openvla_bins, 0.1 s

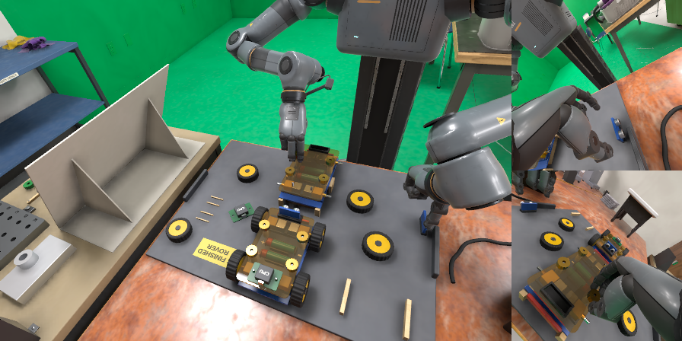R 115 -48 770, 11 72 69, -22 70 -69, 18, tips 13 28 123, 25 64 125, 6 59 123, -14 43 56. L 357 73 597, 13 69 71, -15 72 -68, 45, tips 17 -4 123, 27 -88 125, 6 -44 75, -13 -40 66. Camera 595, -12 -71 -69

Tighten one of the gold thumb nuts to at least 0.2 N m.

128 128 128 128 127 127 58 128 126 128 128 130 127 128 130 128 128 128 129 128 128 128 128 128 128 118 128 128 128 128 128 128 128 128 128 128 128 128
